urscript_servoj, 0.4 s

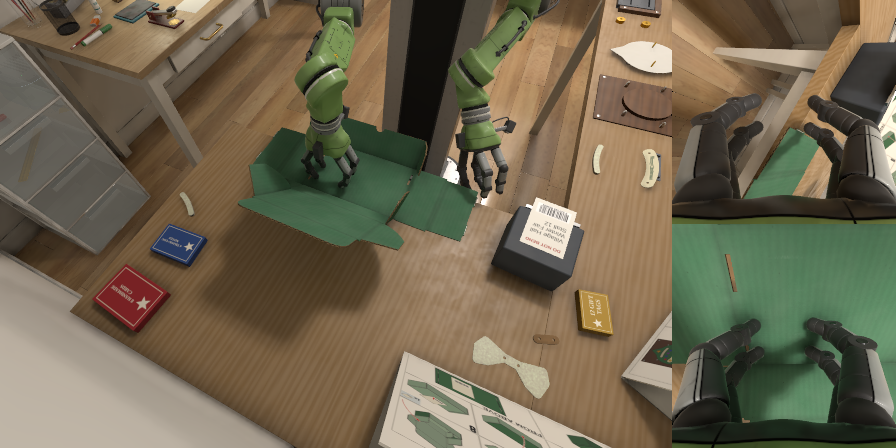R joints -18 -2 36 67 136 125 65, 485 -61 818, 1 0 -100, 0 100 0, 50, tips 19 -33 146, 18 33 147, -18 33 146, -18 -33 147. L joints -12 -36 12 113 122 77 41, 373 274 801, 51 44 -74, 55 49 67, 50, tips 18 33 146, 18 -33 147, -18 -33 147, -18 33 146. Torso joints 749. Base. Camera 946 219 1463, -45 -27 -85, -44 90 -6
servoj([-0.3218, -0.0280, 0.6218, 1.1614, 2.3817, 2.1761, 1.1297]) # right
rq_move(154) # right
set_thumb([0.019, -0.033, 0.146]) # right
set_index([0.018, 0.033, 0.147]) # right
set_middle([-0.018, 0.033, 0.146]) # right
set_ring([-0.018, -0.033, 0.147]) # right
servoj([-0.2112, -0.6277, 0.2059, 1.9650, 2.1280, 1.3373, 0.7112]) # left
rq_move(153) # left
set_thumb([0.018, 0.033, 0.146]) # left
set_index([0.018, -0.033, 0.147]) # left
set_middle([-0.018, -0.033, 0.147]) # left
set_ring([-0.018, 0.033, 0.146]) # left
set_torso([0.749])
set_base([0.000, 0.000, 0.0000])

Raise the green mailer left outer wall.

servoj([-0.3212, -0.0262, 0.6020, 1.1542, 2.3943, 2.1509, 1.1406]) # right
rq_move(143) # right
set_index([0.018, 0.039, 0.149]) # right
set_middle([-0.018, 0.033, 0.147]) # right
set_ring([-0.018, -0.039, 0.149]) # right
servoj([-0.1919, -0.5962, 0.2086, 1.9344, 2.1413, 1.3287, 0.6916]) # left
set_thumb([0.018, 0.034, 0.147]) # left
set_ring([-0.018, 0.033, 0.147]) # left
set_base([0.000, 0.000, -0.0002])
